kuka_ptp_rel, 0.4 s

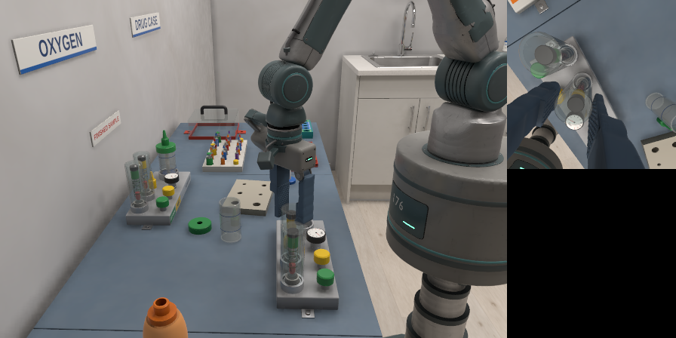R joints -10 30 118 1 32 161, 497 82 152, 0 1 -100, 47 -88 -1, 42. Torso joints 238. Base. Camera 722 763 549, -22 -89 -40, -97 24 -2

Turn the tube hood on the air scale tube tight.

PTP_REL {A1 -0.09, A2 0.05, A3 -0.10, A4 -0.14, A5 0.28, A6 0.46}
GRIP(57.4)
